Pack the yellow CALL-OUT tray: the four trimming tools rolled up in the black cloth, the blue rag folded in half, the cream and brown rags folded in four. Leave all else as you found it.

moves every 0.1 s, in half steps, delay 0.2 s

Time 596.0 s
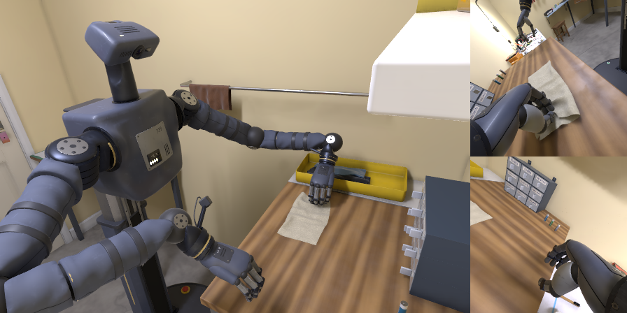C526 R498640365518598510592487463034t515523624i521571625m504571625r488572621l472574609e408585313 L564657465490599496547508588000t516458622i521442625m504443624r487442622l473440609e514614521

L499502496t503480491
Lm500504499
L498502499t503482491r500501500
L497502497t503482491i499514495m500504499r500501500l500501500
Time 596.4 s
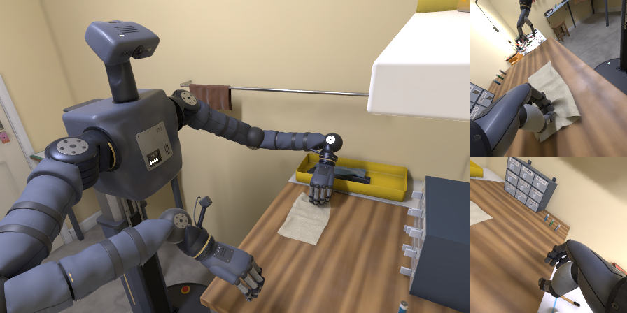C526 R498640365518598510592487463034t515523624i521571625m504571625r488572621l472574609e408585313 L564657464490599496547508588000t515455621i521443624m504445623r487446622l473444609e514614521

Lt503481491
Lr500501500l500501500
Lm501504499l500501500
Li500514495
Lr500501500
Lt503480490i500515494m500504498l500501500
hold
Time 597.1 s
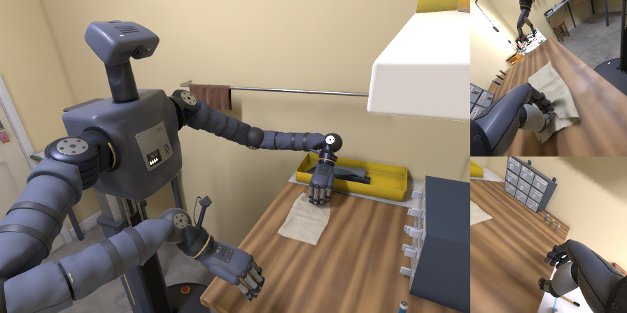C526 R498640365518598510592487463034t515523624i521571625m504571625r488572621l472574609e408585313 L563656464490599496547508588000t515456622i520444625m504446624r488448622l473446609e514614521

hold
hold
Lm500504498
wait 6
L500498500
L500492500
L500486500
L500484500
L500484500
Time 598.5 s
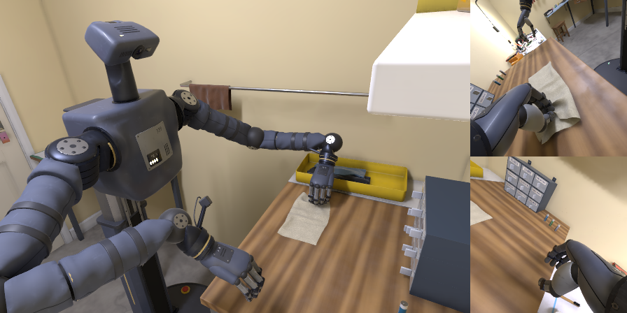C526 R498640365518598510592487463034t515523624i521571625m504571625r488572621l472574609e408585313 L563656463490599497547508588000t515455622i521444625m504446623r488448622l473446609e514614521

L500486500
L500486500
L500486500
L500486500
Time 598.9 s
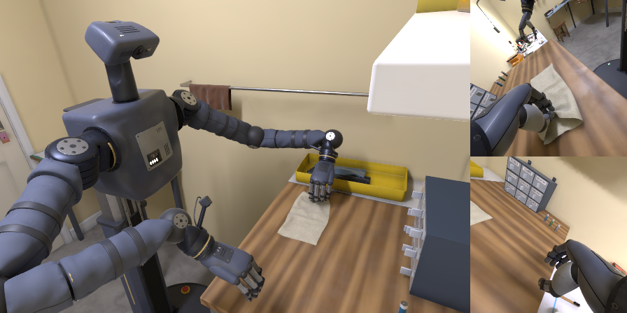C526 R498640365518598510592487463034t515523624i521571625m504571625r488572621l472574609e408585313 L563653463490599496547508588000t515455622i521444625m504446623r488448622l473446609e515613521

L498488501
hold
L500498500
hold
